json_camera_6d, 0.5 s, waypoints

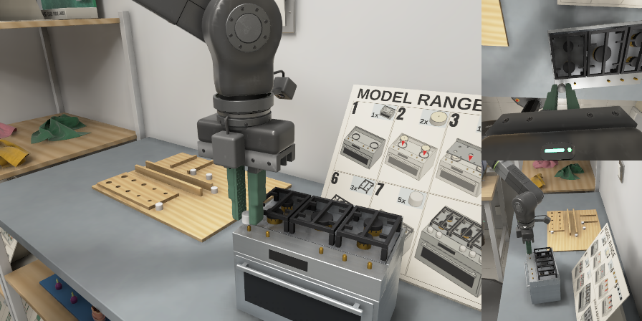R 9 65 486, 4 93 36, 83 17 -53, 15. Base. Camera 393, -4 -93 -36
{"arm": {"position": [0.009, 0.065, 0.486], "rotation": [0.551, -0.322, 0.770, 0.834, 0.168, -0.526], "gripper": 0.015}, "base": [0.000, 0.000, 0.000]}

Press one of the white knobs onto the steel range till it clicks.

{"arm": {"position": [0.010, 0.073, 0.489], "rotation": [0.551, -0.323, 0.769, 0.833, 0.168, -0.527], "gripper": 0.000}, "base": [0.000, 0.000, 0.000]}
